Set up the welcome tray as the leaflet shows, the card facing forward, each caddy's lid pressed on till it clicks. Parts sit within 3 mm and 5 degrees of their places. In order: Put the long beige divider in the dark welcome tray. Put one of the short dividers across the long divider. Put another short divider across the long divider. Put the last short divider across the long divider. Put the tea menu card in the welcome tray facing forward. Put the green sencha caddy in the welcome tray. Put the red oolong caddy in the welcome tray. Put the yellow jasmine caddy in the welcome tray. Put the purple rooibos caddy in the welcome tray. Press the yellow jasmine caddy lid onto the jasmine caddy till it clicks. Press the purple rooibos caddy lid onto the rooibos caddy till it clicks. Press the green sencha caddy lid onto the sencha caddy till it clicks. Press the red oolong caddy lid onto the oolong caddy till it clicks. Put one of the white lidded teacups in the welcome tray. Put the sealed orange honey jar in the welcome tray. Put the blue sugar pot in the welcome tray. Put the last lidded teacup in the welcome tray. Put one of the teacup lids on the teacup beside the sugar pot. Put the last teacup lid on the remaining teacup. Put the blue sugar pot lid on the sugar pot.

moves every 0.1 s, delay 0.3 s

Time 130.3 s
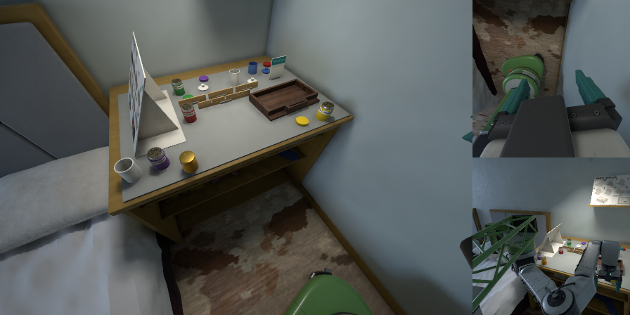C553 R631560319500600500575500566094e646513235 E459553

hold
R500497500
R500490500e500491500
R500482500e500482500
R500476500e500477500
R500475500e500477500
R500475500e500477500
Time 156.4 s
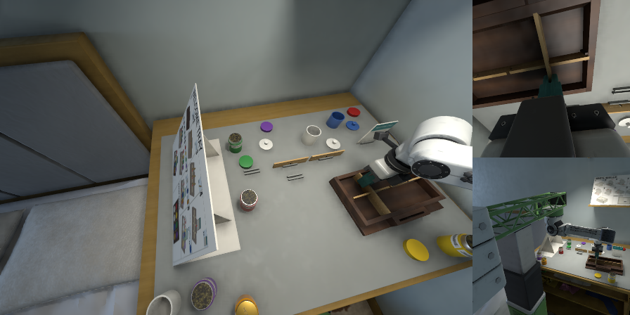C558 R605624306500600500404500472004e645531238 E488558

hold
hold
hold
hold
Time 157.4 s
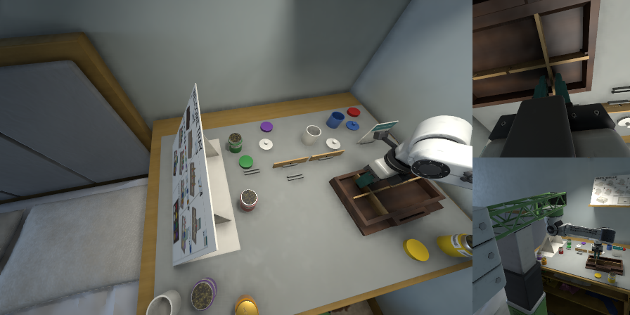C558 R605621307500600500404500472018e645531238 E488558

R482491510500518500500
R481497509500519500500e496501517
R481499509500519500500e496502518
R482499510500518500500e495506518
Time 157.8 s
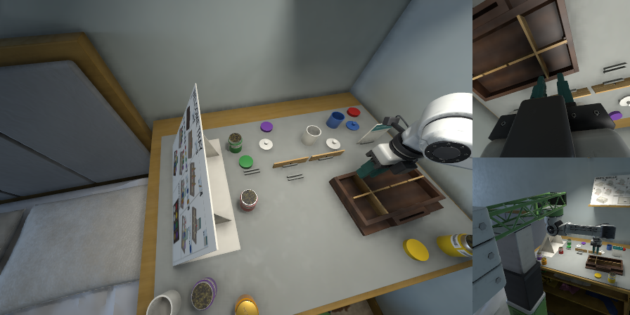C558 R599611310500600500400500492029e644525240 E488558

R482499510500518500500e495508516
R482499509500518500500
R482499510500519500500
R482499510500519500500
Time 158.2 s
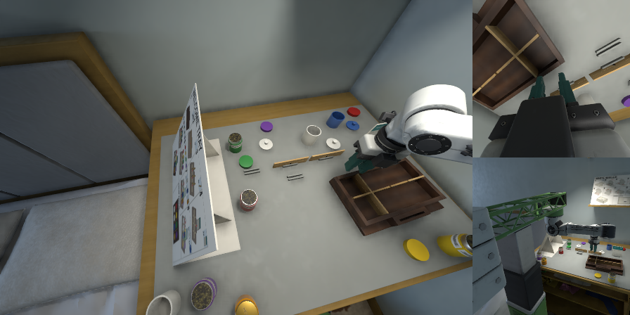C558 R591610314500600500402500520030e642527248 E488558

R482499510500518500500
R482499509500518500500
R482499510500518500500
R482499510500518500500
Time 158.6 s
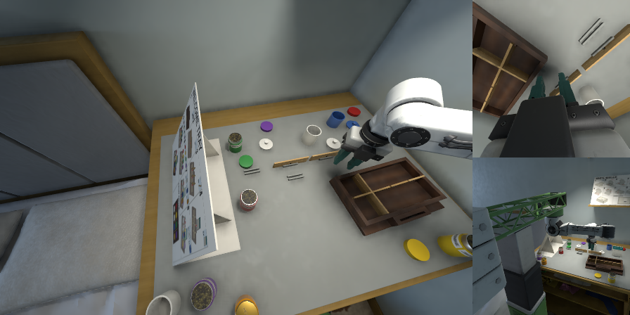C558 R583610318500600500412500547030e640530255 E488558

R481499509500519500500
R482499509500519500500
R482499510500518500500
R482499510500518500500
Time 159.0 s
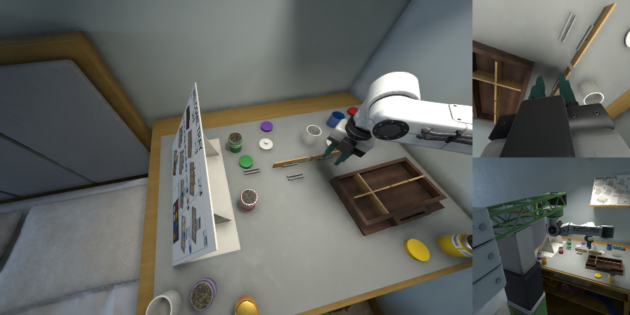C558 R575609322500600500428500569030e636533262 E488558

R481499510500518500500
R482500510500519500500e489503516
R482503509500518500500
R484512508500516500500
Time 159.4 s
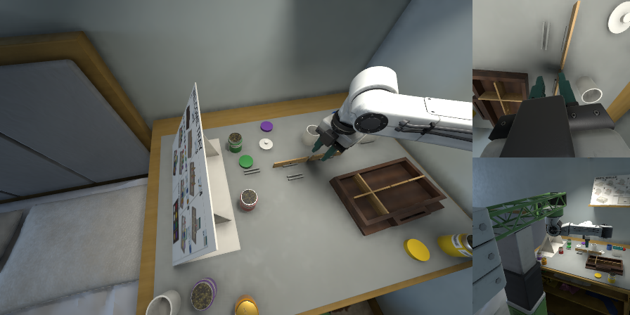C558 R567609326500600500449500586030e632536269 E488558

R486521507500514500500
R492523504500508500500
R497520501500503500500
R500511500
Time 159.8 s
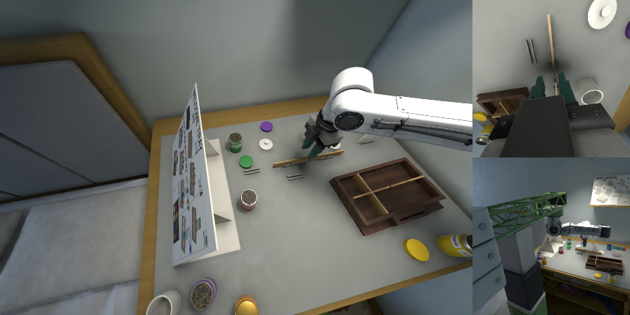C558 R560613330500600500473500596030e626540276 E488558

R500504500
hold
hold
hold
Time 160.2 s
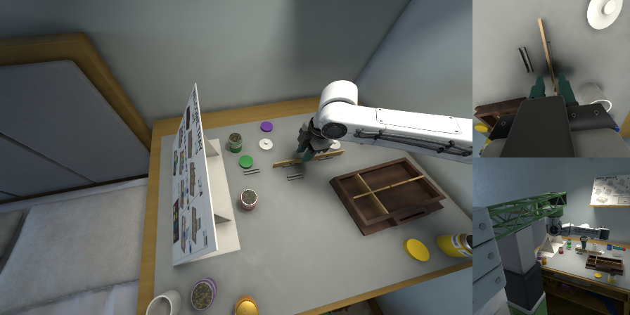C558 R558620331500600499478501598030e624546277 E488558

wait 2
R500509500
R500518500500499500470
R500520500
R501516500
R500509500
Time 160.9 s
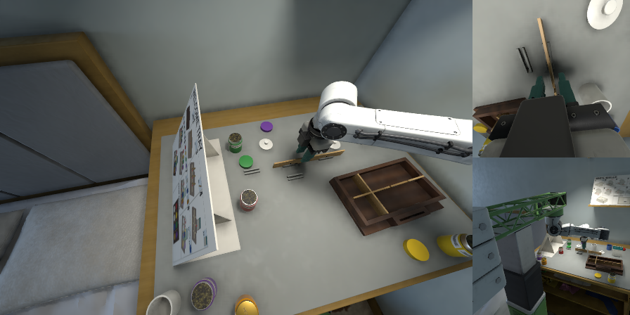C558 R558621331500600500478500598030e624547277 E488558

hold
hold
hold
hold
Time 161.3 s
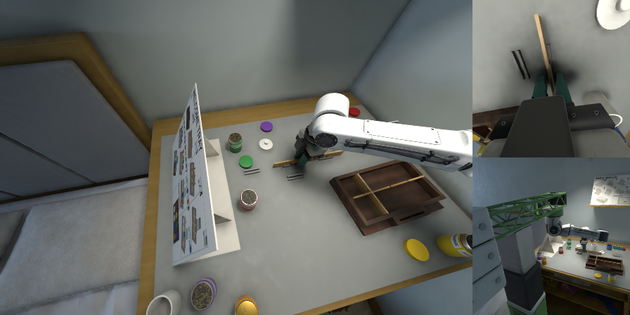C558 R558628331500600499477501597017e623551277 E488558

R500490500
R501479500501501500500e504487500
R505466497501503500500e509477497
R510458494500506500500
